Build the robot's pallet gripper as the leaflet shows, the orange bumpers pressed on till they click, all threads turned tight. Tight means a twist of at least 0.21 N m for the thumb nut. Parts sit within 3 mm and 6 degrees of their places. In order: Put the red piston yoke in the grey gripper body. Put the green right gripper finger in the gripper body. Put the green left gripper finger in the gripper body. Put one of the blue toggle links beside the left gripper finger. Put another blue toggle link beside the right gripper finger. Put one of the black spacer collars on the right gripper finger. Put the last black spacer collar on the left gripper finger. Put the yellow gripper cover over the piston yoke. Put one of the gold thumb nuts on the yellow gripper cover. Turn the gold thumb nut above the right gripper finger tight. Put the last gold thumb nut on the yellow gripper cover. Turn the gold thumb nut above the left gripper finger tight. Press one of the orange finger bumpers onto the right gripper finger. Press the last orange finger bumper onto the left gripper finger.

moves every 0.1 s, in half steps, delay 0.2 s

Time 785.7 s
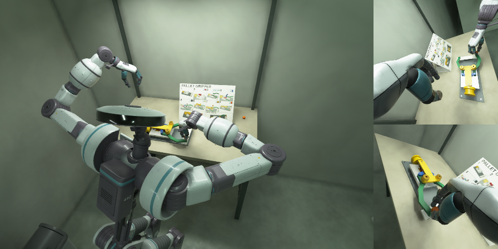C542 R482743492500600500459500591010t521542653i534573654m508574654e584694399 L397672549500600500405500469036t522471653i534414655m509413655e293674487

R502510500
R500508500
R500508500
R498512500
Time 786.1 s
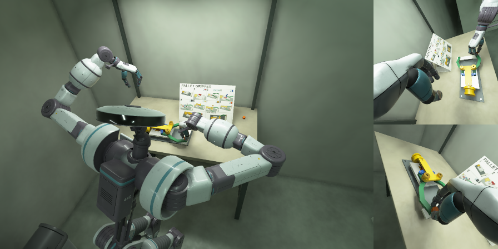C542 R482746492500600500459500591010t521542653i534573654m508574654e584696398 L397672549500600500405500469036t522471653i534414655m509413655e293674487

R500512500
R500510500
hold
hold
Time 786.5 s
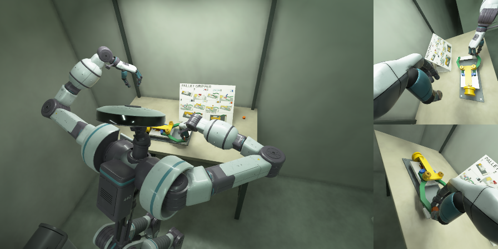C542 R482748492500600500459500591010t521542653i534573654m508574654e584697398 L397672549500600500405500469036t522471653i534414655m509413655e293674487

hold
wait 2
R502500498
hold
hold
